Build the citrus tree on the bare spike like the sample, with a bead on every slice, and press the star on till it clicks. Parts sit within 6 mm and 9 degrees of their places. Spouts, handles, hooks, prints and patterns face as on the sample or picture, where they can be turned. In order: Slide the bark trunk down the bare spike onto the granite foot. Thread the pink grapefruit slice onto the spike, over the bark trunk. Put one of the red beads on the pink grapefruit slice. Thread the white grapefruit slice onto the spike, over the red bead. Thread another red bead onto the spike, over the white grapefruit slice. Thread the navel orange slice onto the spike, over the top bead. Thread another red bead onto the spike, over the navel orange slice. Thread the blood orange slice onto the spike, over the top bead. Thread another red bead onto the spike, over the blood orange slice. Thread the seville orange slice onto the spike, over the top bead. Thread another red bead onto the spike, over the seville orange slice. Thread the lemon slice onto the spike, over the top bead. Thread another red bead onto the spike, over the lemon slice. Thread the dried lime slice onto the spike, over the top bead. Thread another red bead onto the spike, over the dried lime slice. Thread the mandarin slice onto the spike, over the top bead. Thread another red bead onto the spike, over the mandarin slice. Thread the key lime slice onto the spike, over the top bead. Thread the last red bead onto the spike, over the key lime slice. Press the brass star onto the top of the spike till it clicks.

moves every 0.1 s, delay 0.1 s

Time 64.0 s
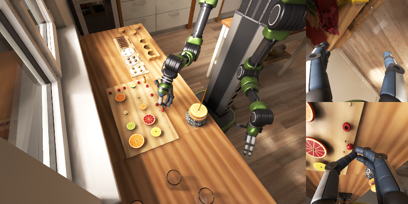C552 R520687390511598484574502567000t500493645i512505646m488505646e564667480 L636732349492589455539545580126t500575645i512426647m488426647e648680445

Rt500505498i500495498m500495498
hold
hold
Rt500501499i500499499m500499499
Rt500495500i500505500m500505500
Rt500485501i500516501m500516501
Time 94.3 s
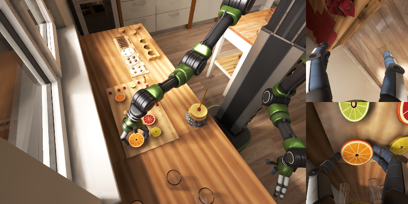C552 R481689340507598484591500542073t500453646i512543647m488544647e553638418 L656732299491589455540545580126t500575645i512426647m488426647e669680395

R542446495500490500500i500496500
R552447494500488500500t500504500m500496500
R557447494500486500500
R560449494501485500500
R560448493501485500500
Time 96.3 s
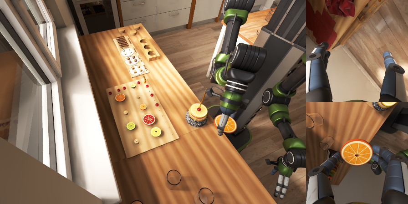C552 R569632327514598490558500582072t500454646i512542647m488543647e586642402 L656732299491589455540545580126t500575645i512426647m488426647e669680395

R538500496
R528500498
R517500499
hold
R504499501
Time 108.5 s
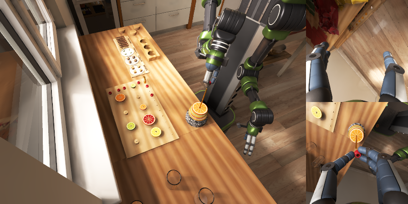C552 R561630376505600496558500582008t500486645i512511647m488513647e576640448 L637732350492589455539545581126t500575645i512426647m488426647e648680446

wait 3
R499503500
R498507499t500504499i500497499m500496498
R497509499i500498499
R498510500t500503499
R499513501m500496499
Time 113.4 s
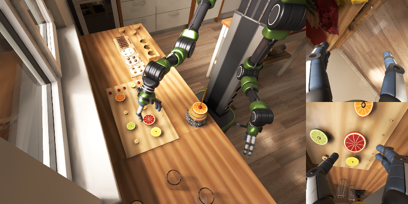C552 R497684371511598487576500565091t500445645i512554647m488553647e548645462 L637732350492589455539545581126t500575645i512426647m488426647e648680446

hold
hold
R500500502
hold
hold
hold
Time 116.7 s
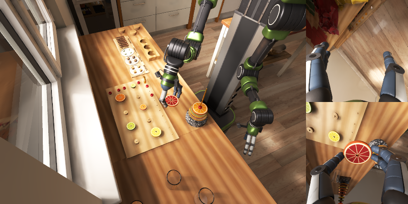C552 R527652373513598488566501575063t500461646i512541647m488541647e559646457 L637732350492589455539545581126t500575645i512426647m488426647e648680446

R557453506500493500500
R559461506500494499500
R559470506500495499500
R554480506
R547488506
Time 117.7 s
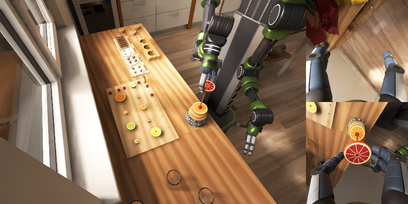C552 R560634376514598490558500581063t500461646i512541647m488541647e573644452 L637732350492589455539545581126t500575645i512426647m488426647e648680446

hold
hold
hold
R500502500
R499505499
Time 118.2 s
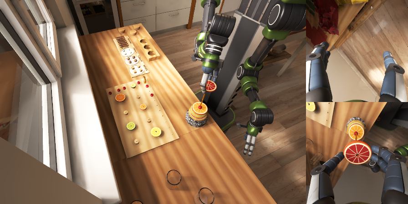C552 R561634376514598490557500582063t500461646i512541647m488541647e573644452 L637732350492589455539545581126t500575645i512426647m488426647e648680446

R499511500
R499516500
R499524501498500497500
R499532502496500495500
R499544503493500491500
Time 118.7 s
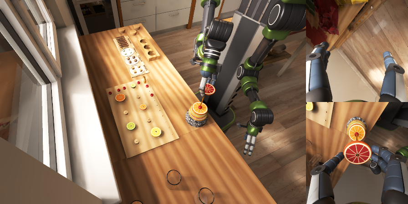C552 R561641375516598489557500582063t500461646i512541647m488541647e573648455 L637732350492589455539545581126t500575645i512426647m488426647e648680446

R499553503492500489500
R499560503493501491500
R500562502
R501555502498500497500
R501544501499500499500
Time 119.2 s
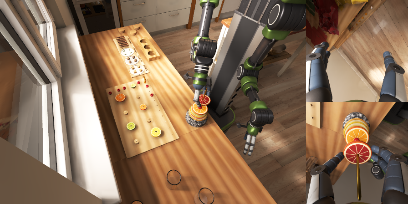C552 R561661376526595482558500582063t500461646i512541647m488541647e572659466 L637732350492589455539545581126t500575645i512426647m488426647e648680446

R500528502
R501515502
hold
hold
R500500501
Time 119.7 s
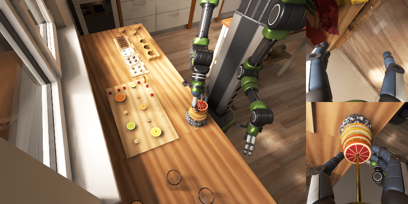C552 R561670376526595481558500582063t500461646i512541647m488541647e574663471 L637732350492589455539545581126t500575645i512426647m488426647e648680446

hold
Rt500503500i500498500
R501498501t500501500i500499500m500499500
R500496502t500499500i500501500m500501500
R497488504t500498500i500502500m500502500
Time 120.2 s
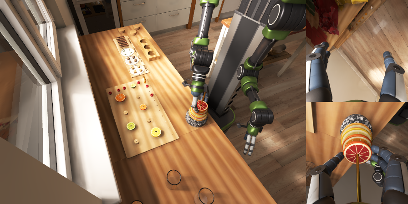C552 R561670376526595481558500582063t500461646i512541647m488541647e574663471 L637732350492589455539545581126t500575645i512426647m488426647e648680446

R493482506t500496500i500504500m500504500
R493483506t500495500i500505500m500505500
R495489505t500492500i500505500m500506500
Rm500504500
hold
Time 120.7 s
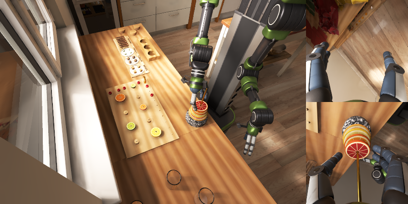C552 R559665377526595481558500582075t500454646i512546647m488547647e572662470 L637732350492589455539545581126t500575645i512426647m488426647e648680446

hold
hold
R490499507t500504500i500496500m500496500
R478500514500501500500t500511500i500489500m500489500
R461502523501506500500t500511500i500489500m500489500
R450505529502511500500t500511500i500489500m500488500
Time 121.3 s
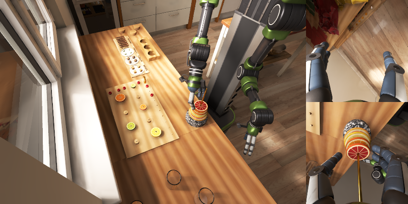C552 R555665379526595481558500581067t500457646i512541647m488542647e571662471 L637732350492589455539545581126t500575645i512426647m488426647e648680446

R446507531503517500500t500512500i500488500m500488500
R447509530504521500500t500502500i500499500m500499500
R450510528505524501500t500505499i500496499m500496499
R452511527505524501500t500504500i500496500m500496500
R452511527506525501500t500504499i500497499m500497499
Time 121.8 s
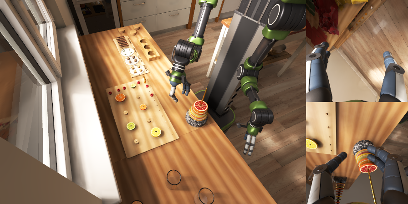C552 R535668390521596480576497565048t500467646i512532647m488532647e565665476 L637732350492589455539545581126t500575645i512426647m488426647e648680446

R451511527505525500500t500504499i500496499m500496499
R451511527505525500500t500503500i500497500m500497500
R451511527505525501500t500502500i500498500m500498500
R452511527505525501500t500503500i500497500m500498500
R452511526506525501500t500501500i500499500m500499500
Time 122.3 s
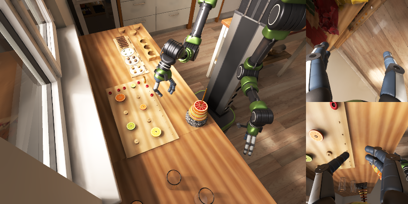C552 R516673399515597480593493537037t500473645i512527646m488527646e561665479 L637732350492589455539545581126t500575645i512426647m488426647e648680446

R452511526505525501500t500504500i500497500m500497500
R451511526505525501500t500499500i500500501m500499500
R452511526505525501500
R451511527505525501500i500501500
R451511526505525501500
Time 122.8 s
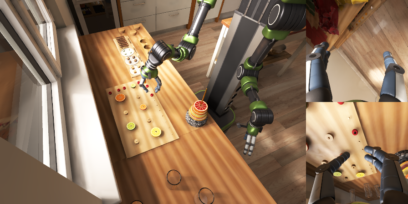C552 R497678409508598483600492504035t500473645i512526647m488526646e555664480 L637732350492589455539545581126t500575645i512426647m488426647e648680446

R451511526505525501500
R452511526506525501500
R452511526506525501500
R452511526505525500500
R452510526505525501500
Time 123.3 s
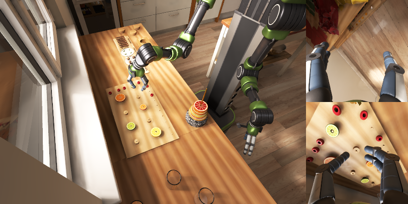C552 R478682418503599489595494471036t500473645i512526647m488526646e547659480 L637732350492589455539545581126t500575645i512426647m488426647e648680446

R454510525505524501500
R458509523505522501500
R463508520504519501500
R469506517503516501500
R477505514502512501500
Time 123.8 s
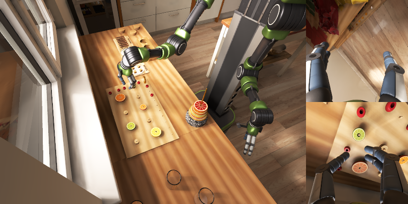C552 R462686427500600494583497444036t500473645i512526647m488526646e538652478 L637732350492589455539545581126t500575645i512426647m488426647e648680446

R484503510501509500500
R491502506501505500500
R495500504
hold
hold
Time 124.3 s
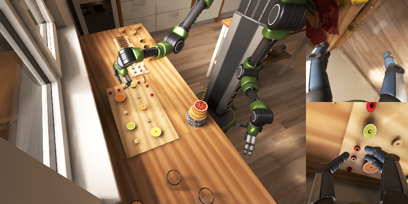C552 R456688430500600496577498436036t500473645i512526647m488526646e533648477 L637732350492589455539545581126t500575645i512426647m488426647e648680446

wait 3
R501509500t500504500i500495500m500496500
R501519500
R501523501
R501520501t500504500i500495500m500496500
R501512501t500504500i500495500m500496500
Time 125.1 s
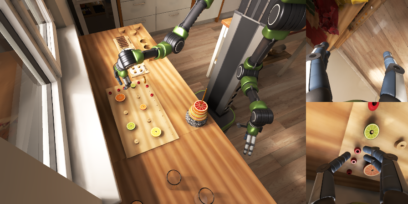C552 R456692430499600496577498436029t500476645i512522647m488522646e533649478 L637732350492589455539545581126t500575645i512426647m488426647e648680446

R501506501i500495500
Rt500504500i500495500m500496500
Rt500504500i500495500m500496500
Ri500495500m500496500
Rt500504500i500495500m500496500
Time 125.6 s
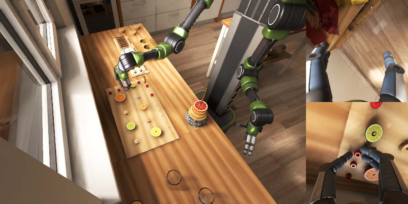C552 R456695430499600496577498436018t500481645i512515647m488517646e534649478 L637732350492589455539545581126t500575645i512426647m488426647e648680446

Rt500504500i500495500m500496500
R501497501t500504500i500495500m500496500
R502487501t500499500i500495500m500501500
R504474499500499500500t500501499i500498499m500499499
R515461493499493500500t500505498i500497498m500497499
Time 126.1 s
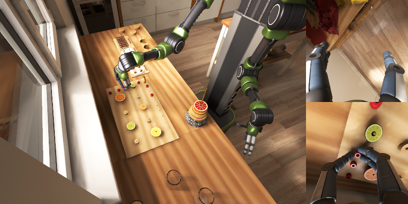C552 R456694430499600496577498436010t500484646i512510647m488514647e534649478 L637732350492589455539545581126t500575645i512426647m488426647e648680446

R527455487499487500500t500507498m500496499
R540457481499481500500t500505499i500499499
R548461477500477501500i500498499
R552466475500475500500i500497499m500495499
R554468474500474500500t500504498m500495498
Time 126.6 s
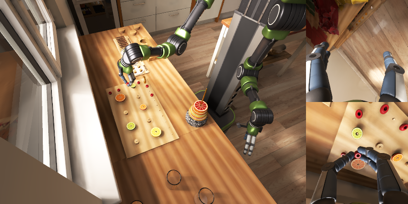C552 R468678424499600495588498452009t500486645i512510646m488514646e541653476 L637732350492589455539545581126t500575645i512426647m488426647e648680446

R554469474499474500500t500505498i500496499
R554468474499473500500m500495498
R554468474499473500500
R554468474499473500500
R554469474499474500500
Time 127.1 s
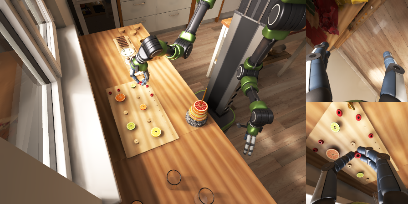C552 R486667414501600495598498482008t500486645i512509647m488514646e548655473 L637732350492589455539545581126t500575645i512426647m488426647e648680446

R553468474499474500500
R553468474499474500500
R553468474499474500500
R554469474500473500500
R554469474500474500500
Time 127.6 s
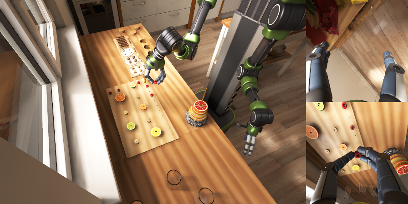C552 R507655404502600494599499517008t500486645i512509647m488513646e555655468 L637732350492589455539545581126t500575645i512426647m488426647e648680446

R554468474499474500500
R553468474499474500500
R553468475499473500500
R553468475499473500500
R554468474499473499500
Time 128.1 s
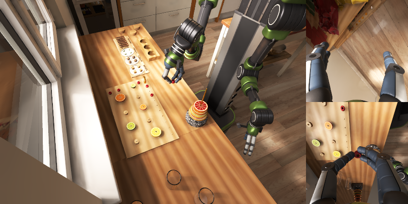C552 R527643393503600495587500550008t500486645i512509647m488513646e562650460 L637732350492589455539545581126t500575645i512426647m488426647e648680446

R554468474499474499500
R554471474499476499500
R553475475499479500500
R549482477499484500500
R543489480499489500500
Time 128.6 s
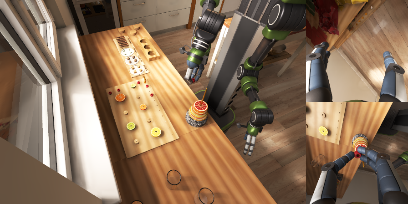C552 R550631382505600496564500577008t500486645i512509647m488513646e571642450 L637732350492589455539545581126t500575645i512426647m488426647e648680446

R534494485
R525498489
R515499494500499500500
hold
R503499500
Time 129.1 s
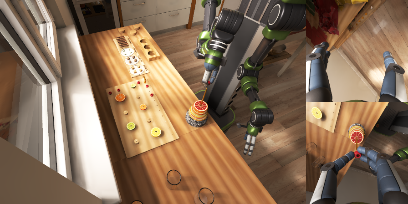C552 R561630376506600496558500582008t500486645i512509647m488513646e576640448 L637732350492589455539545581126t500575645i512426647m488426647e648680446

hold
hold
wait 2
R499504501t500503499i500497499m500496499
R498508500i500498499m500497499
R498511500t500502499
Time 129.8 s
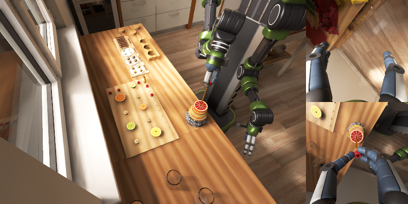C552 R561630376505600496558500582009t500486645i512509647m488514646e576640448 L637732350492589455539545581126t500575645i512426647m488426647e648680446

R499512501
R500514501i500498499
R500518502499500499500t500502500
R500523502497500496500i500499500
R499529502494500493500
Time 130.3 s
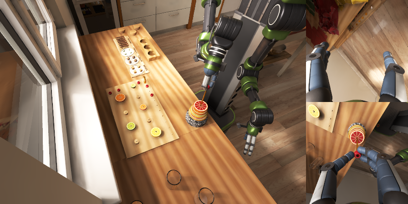C552 R561636376506600496558500582009t500485645i512510646m488513646e576643450 L637732350492589455539545581126t500575645i512426647m488426647e648680446

R499539502491500488500m500498499
R499547503488500484500i500499499
R499555503489500485500
R499558503491500488500
R500554502
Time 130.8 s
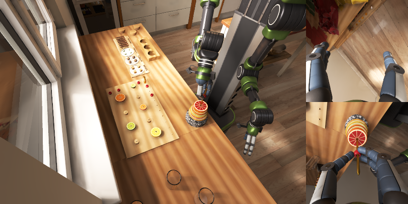C552 R560655376523596483558500582010t500485645i512510646m488513646e573657464 L637732350492589455539545581126t500575645i512426647m488426647e648680446

R501545502
R501529501499500498500
hold
R500506501
hold
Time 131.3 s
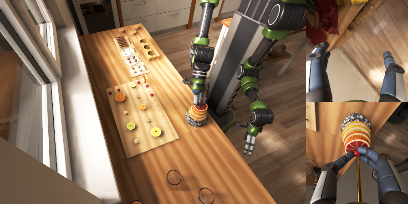C552 R560666376526595482558500582010t500485645i512510646m488513646e573662470 L637732350492589455539545581126t500575645i512426647m488426647e648680446

hold
R501499501t500502499i500499500m500499500
R500496502t500501500
R497487506t500499500i500501500m500501500
R491478511t500498500i500502500m500502500
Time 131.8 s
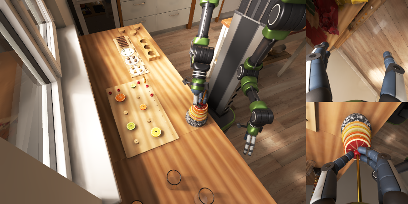C552 R560666376526595482558500582010t500485646i512511646m488514646e573662470 L637732350492589455539545581126t500575645i512426647m488426647e648680446

R476471517500501500500t500496500i500504500m500504500
R461471521500502501500t500496500i500505500m500504500
R446482519501506501500t500488500i500514500m500512500
R437495513502509502500t500482500i500522500m500520500
R432507508502511502500t500476499i500528500m500526500
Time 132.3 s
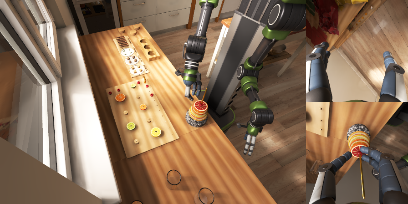C552 R546658382525595481562500579034t500473646i512523646m488525647e566659469 L637732350492589455539545581126t500575645i512426647m488426647e648680446

R431513506503513502500t500476500i500527500m500525500
R430516507503513502500
R430517509503514502500t500491500
R430517512502514503500
R430517514502514503500
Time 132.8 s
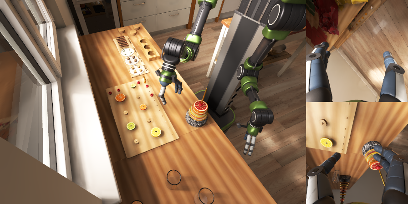C552 R519663384519596481574498567082t500450646i512549646m488549647e556657470 L637732350492589455539545581126t500575645i512426647m488426647e648680446

R431516517502513503500
R431516520502513503500
R433516523503513503500
R433516525503513503500
R434515528503513502500
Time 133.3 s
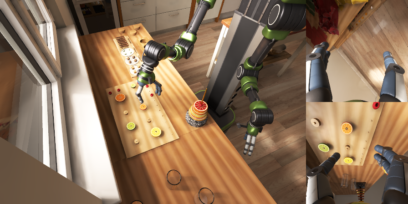C552 R492670391513597482585499553083t500449646i512549646m488549647e547654472 L637732350492589455539545581126t500575645i512426647m488426647e648680446

R435515530502513502500
R436516532502513502500
R438517533502512503500
R443519531502510502500
R449522528501508502500
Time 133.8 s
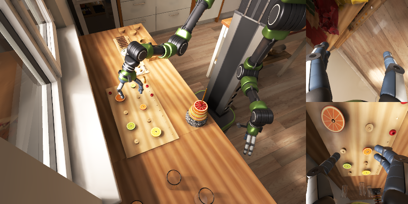C552 R470676401508598483592499540083t500449646i512549646m488549647e539651475 L637732350492589455539545581126t500575645i512426647m488426647e648680446

R457523522
R465522517
R474519511500502501500
R483516508
R490510505
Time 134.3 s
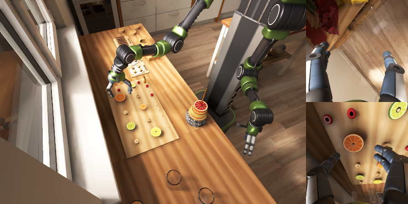C552 R455685408507598483594500534083t500449646i512549646m488549647e532648478 L637732350492589455539545581126t500575645i512426647m488426647e648680446

hold
hold
hold
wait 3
R501508500t500505500i500495500m500495500
R501517501
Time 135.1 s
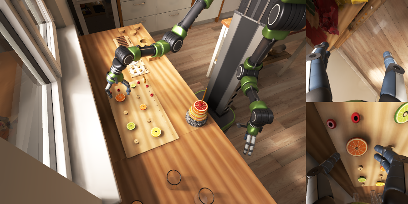C552 R453687409506598483594500534083t500449646i512549646m488549647e531647479 L637732350492589455539545581126t500575645i512426647m488426647e648680446

R501522501i500495500m500495500
R500519501t500505500i500495500m500495500
R500512501t500505500i500495500m500495500
Rt500505500i500495500m500495500
Rt500505500i500495500m500495500
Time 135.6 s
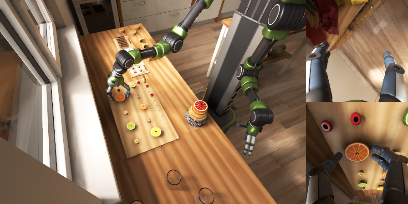C552 R452693409506598483594500534068t500457646i512542646m488542646e532648479 L637732350492589455539545581126t500575645i512426647m488426647e648680446

R501500501t500505500i500495500m500495500
Rt500505500i500495500m500495500
Rt500505500i500495500m500495500
Rt500501500i500495500m500495500
Rt500502500i500499500m500499500
Rt500505499i500498500m500497500
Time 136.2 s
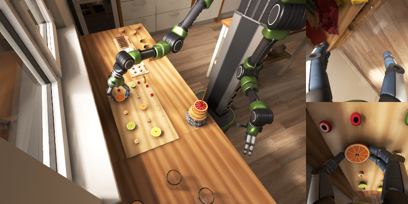C552 R453694409506598483594500534057t500462646i512536647m488536647e532648479 L637732350492589455539545581126t500575645i512426647m488426647e648680446

R501497501m500498500
R502486501t500506499i500497500m500497500
R505473500500499500500m500496499
R517461496500497500500i500496499
R532454491500494500500
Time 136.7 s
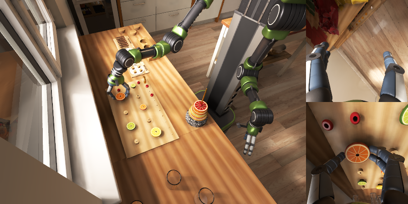C552 R453689409506598483594500534055t500464645i512536647m488536647e532648479 L637732350492589455539545581126t500575645i512426647m488426647e648680446

R548455486500491500500
R559458483501489500500
R565461481501488500500
R567462481500487500500
R567463481500487500500
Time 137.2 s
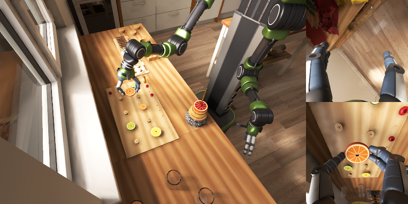C552 R475672402507599485588501547054t500464645i512535646m488535646e540653476 L637732350492589455539545581126t500575645i512426647m488426647e648680446

R567463481500487499500
R567464481500487499500
R567464481500487499500
R567463481500487499500
R567463481500488499500
